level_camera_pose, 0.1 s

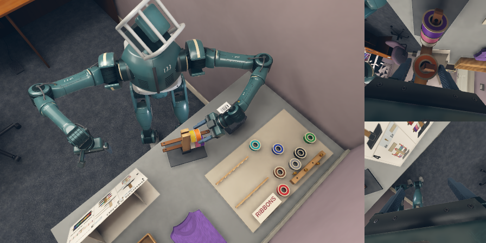R -397 1052 320, 0 100 0, -98 0 -19, 110. L 64 1088 422, -78 59 -23, 28 0 -96, 68. Base. Camera 1274, -1 91 41, 100 1 0
R401763330500600500402500481110 L516772356422559477528500404068 B500500500

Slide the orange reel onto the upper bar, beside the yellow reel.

L516772356422559477528500404069
